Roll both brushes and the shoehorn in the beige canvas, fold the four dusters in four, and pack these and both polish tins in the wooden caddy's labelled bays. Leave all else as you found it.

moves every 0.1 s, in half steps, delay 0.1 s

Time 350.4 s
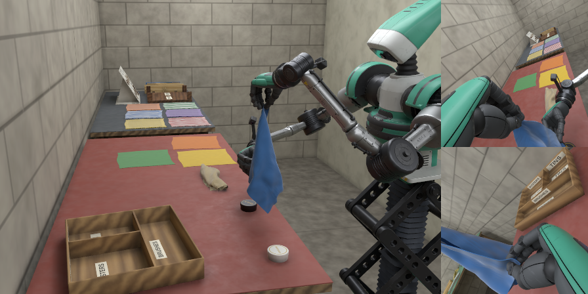C517 R531616591541501409410519460000t515545622i522556625m504554624r488551621l472553609e596606701 L534563570493589546552542425000t512457624i521453625m503449626r487453622l473451609e607587508

R498492502511500508500 L498504487500492498500
R496488501512502511500 L499506484500490498500
R496488501516502513500 L500508480501488496500
R496486501517502516500 L500506478501486496500
R496484501519500516500 L499508475501484496500
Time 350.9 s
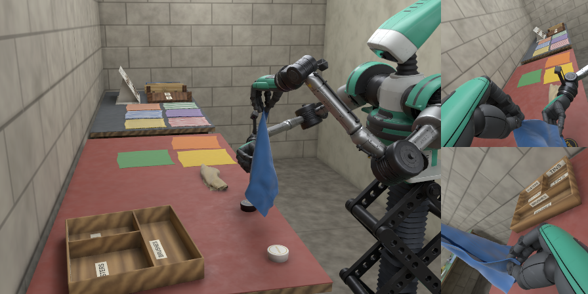C517 R529614591539515409408515463000t515545622i522556625m504554624r488551621l472553609e592598704 L534565565492589546560541431000t512457624i521453625m503449626r487453622l473451609e610588504

R494484501521500517500 L499510475501482494500
R494482501521502519500 L497512473501482494500
R494482501523502519500 L497512473501482496500
R494480499523502519500 L499512473501482496500
R494480499521502519500 L499510473501482494500
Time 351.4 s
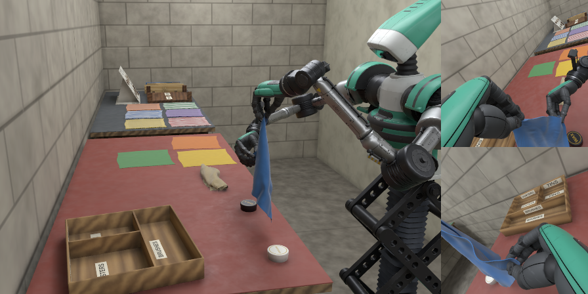C517 R527610592534539414406507466000t515545622i522556625m504554624r488551621l472553609e588586706 L533568558488589545572539442000t512457624i521452625m503449626r487453622l473451609e616590500

R496482501521502519500 L499512475501482494500
R496482501521502517500t502518492 L499514477501482496500e524500482
R496482499519502516500 L500514478501484496500
R496482497519502516500e490466498 L500514478501484496500
R496482497519502516500e490466498 L500514480501484496500
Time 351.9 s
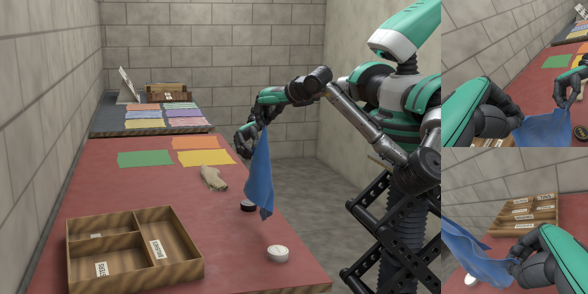C517 R526607592524559423405497468000t516545622i522557625m504554624r488551621l472553609e585576707 L533572551485589544582535456000t512457624i521452625m503450626r487453622l473451609e621591496

R498480498519500516500l500499500e491476494 L498520479501484496500
R498480498521500517500e491480492 L499522477501484496500
R497476495521502519500 L500524478501482494500
R499474494523502519500 L501526476501480494500
R499474496523502519500 L501528476501482496500
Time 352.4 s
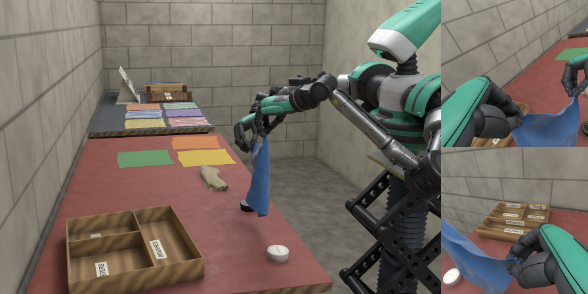C517 R524602591512576436406488468000t516545622i522557625m504554624r488551621l472552609e582569705 L532578545482589542590532470000t512457624i521452625m503450626r487453622l473451609e628592493

R496474497521502519500 L499528477501482496500
R497478495519502518500 L499526477501482494500
R499478496519502516500 L500526480501484494500
R499480496519502516500 L500524482501486496500
R499480496518502514500 L499522484500486498500
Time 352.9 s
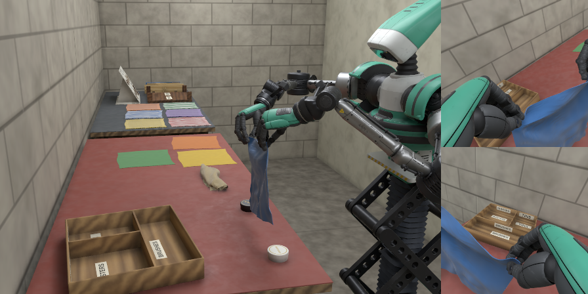C517 R523596591497588452408479467000t516545622i522557625m504554624r488551621l472552609e580565701 L532586539480590540595528486000t512456624i521452625m503450626r487453622l473451609e633593491

R500484498514500511500 L501520486500488498500
R500488498511500508500 L500516488501490496500
R498492500507502507500 L500510492
R498494500505500505500 L499506494500496498500
hold
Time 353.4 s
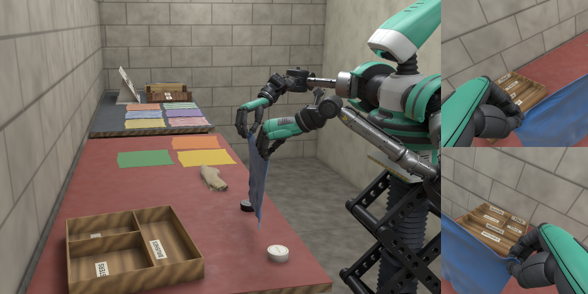C517 R522592591489592462410474465000t516545622i522557625m504554624r488551621l472552609e578562698 L531590536479590539597526494000t512456624i521452625m503450626r487453622l473451609e636594490

hold
hold
hold
hold
hold
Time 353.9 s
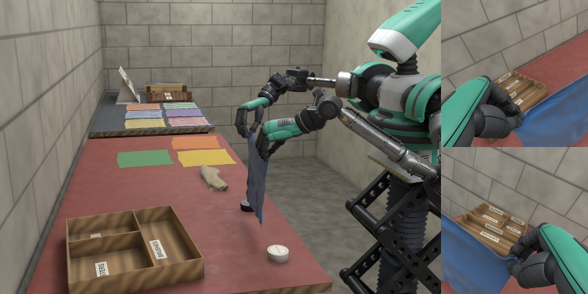C517 R522592590489592462410474464000t516546622i522557625m504554624r488551621l472552609e578562698 L531590536478590539597525495000t512456624i521452625m503450626r487453622l473451609e636594490

hold
hold
hold
hold
hold
